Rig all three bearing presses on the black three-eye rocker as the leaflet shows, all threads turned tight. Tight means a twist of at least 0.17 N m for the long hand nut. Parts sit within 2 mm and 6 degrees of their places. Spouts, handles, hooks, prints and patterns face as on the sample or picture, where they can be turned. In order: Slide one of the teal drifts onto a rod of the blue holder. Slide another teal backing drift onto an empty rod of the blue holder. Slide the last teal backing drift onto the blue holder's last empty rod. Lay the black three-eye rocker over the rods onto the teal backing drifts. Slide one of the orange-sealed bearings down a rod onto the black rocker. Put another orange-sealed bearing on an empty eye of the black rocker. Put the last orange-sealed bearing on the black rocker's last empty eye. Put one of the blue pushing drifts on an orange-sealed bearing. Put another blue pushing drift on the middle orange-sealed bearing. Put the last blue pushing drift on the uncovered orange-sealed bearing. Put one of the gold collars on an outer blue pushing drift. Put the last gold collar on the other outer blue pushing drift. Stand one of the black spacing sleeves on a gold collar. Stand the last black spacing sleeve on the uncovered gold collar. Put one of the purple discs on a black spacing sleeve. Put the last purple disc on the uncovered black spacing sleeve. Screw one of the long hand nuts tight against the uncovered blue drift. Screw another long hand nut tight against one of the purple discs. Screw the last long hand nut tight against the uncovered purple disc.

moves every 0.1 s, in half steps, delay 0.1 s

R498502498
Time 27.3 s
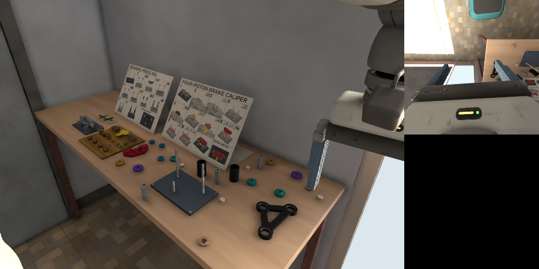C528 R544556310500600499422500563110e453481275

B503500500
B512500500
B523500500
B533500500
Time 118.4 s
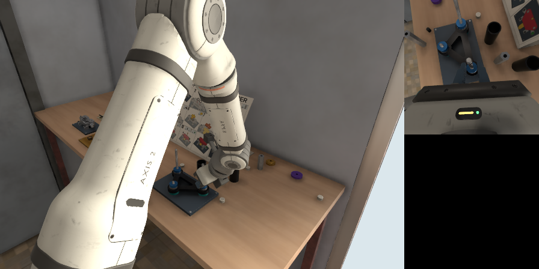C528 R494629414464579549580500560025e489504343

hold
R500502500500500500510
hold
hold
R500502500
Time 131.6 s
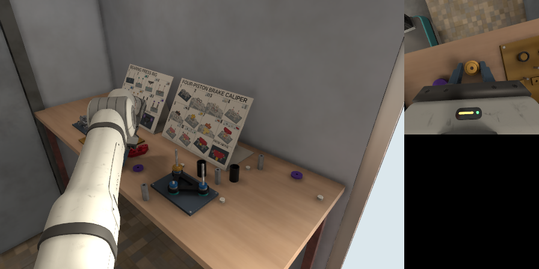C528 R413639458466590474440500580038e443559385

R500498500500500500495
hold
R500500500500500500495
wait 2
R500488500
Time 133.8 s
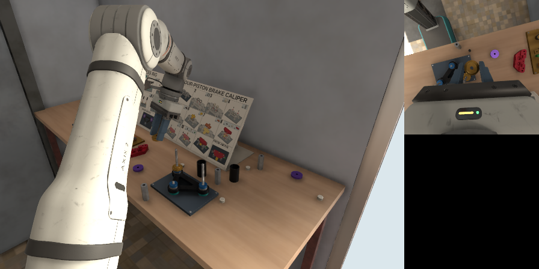C528 R461597431466590475441500580035e467512360

R610504437
R606512439
R601524442
R579534454
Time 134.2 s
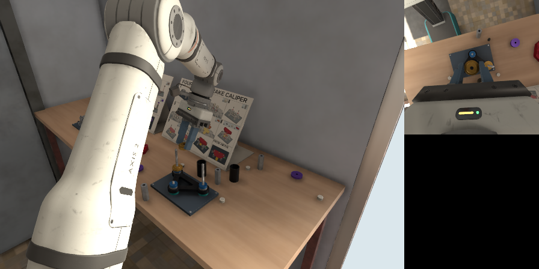C528 R483598418465590475441500581035e477507353

R547540471
R518532487
R505516497
R500502500500500500500
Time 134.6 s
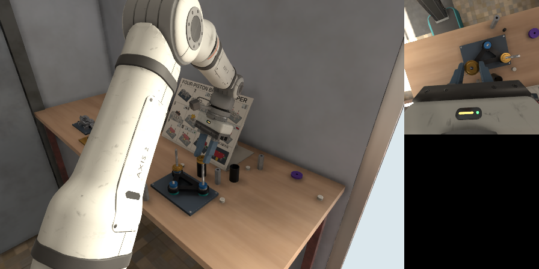C528 R495606411466590475441500580035e482508352

hold
hold
R500508500
R500518500
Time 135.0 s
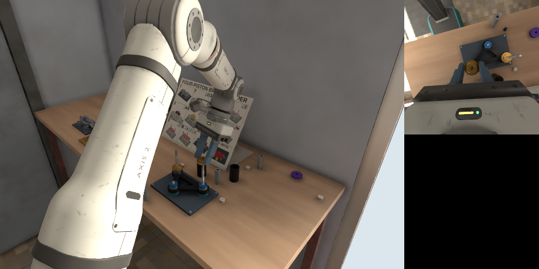C528 R495606411466590474441500580035e482508352

R500532500
R500544502
R500562500
R500574500
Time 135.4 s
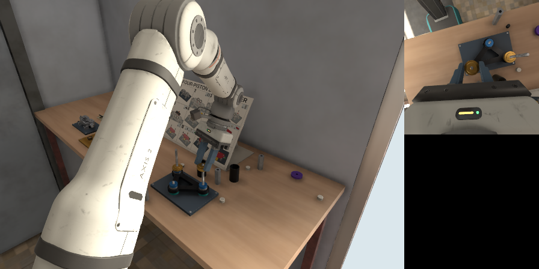C528 R495612411465590474441500580035e483510354

R500568500
R500552500
R500532500
R500520500
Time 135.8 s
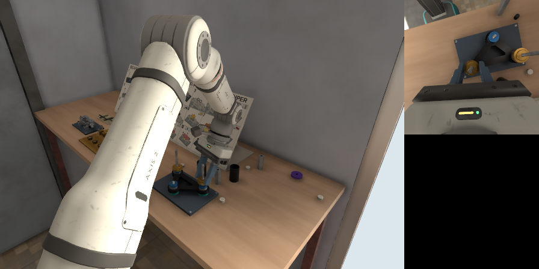C528 R495626411465590474441500580035e485516359

R500508500
hold
hold
R500502500500500500511
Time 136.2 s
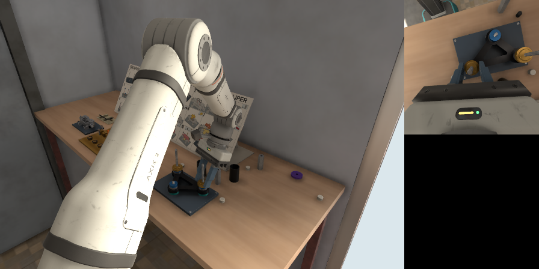C528 R495628411465590475441500580035e486517360

hold
hold
hold
R500490500
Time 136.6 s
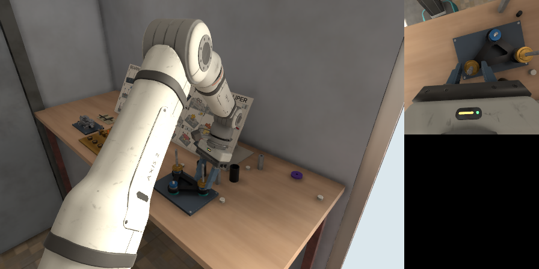C528 R495628412465590475441500580046e486517360

R502474500500498498500
R516466511505490493500
R536468526513478486500
R561478547520468479500
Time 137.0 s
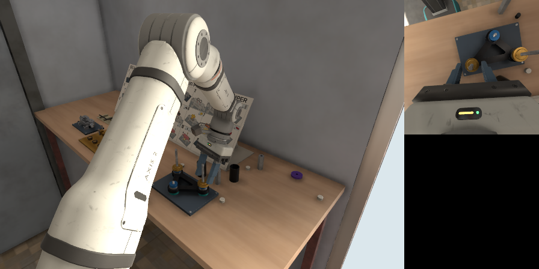C528 R497623413470592475437500578046e485515358

R585484563527460474500
R594494567531456473500
R593502564530454477500
R574510553525460482500
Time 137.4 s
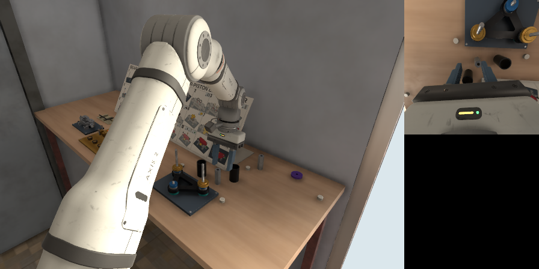C528 R514621425491599488418500557046e486516359

R551514535520470489500
R529512519513482494500
hold
R502502502
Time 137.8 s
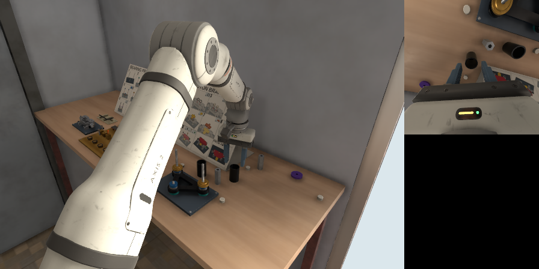C528 R523623432499600499408500540046e489518360

R500502500500500498500
hold
hold
R498510500
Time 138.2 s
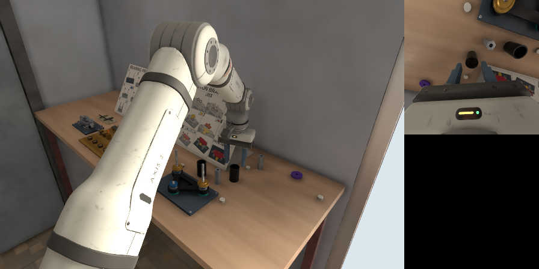C528 R523624432500600499408500540046e489519360

R498524500
R498534498
R500536500
R500530500
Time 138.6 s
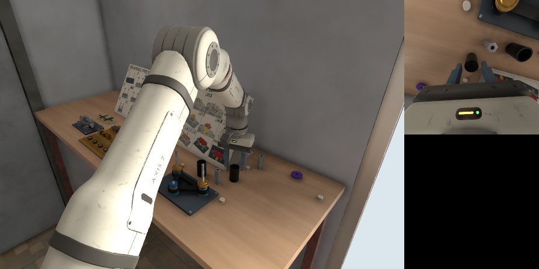C528 R523629432500600499408500540046e489520361

R500522500
R500510500
hold
hold
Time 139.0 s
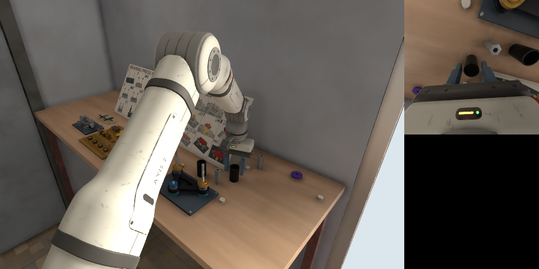C528 R523632432500600499408500540046e490522362

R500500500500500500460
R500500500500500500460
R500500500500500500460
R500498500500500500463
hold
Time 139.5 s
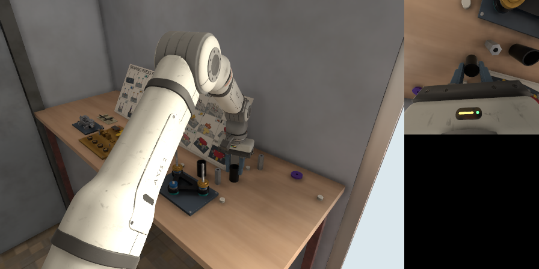C528 R523633432500600499408500540033e490523363

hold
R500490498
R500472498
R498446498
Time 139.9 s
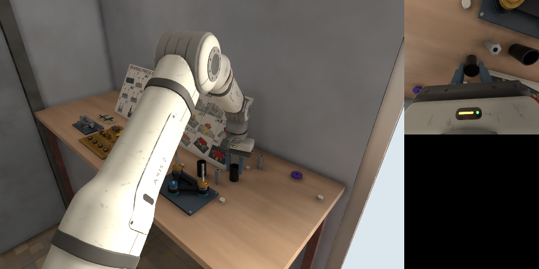C528 R523631432500600499408500540032e490522362

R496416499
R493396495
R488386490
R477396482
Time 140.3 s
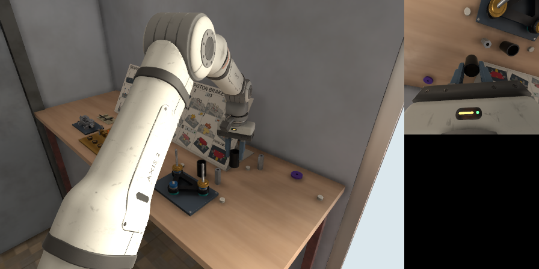C528 R522614431500600499408500540034e487515357

R462416473
R444442460
R424464445
R413480437
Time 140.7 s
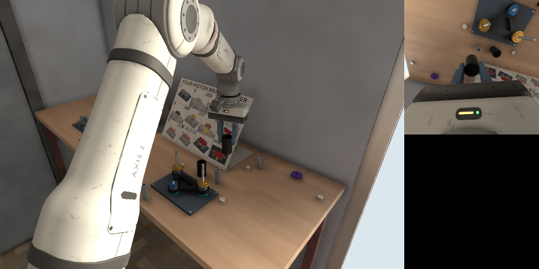C528 R513598425500600500408500540032e481504348

R413488439
R431500452
R455512468
R478516484
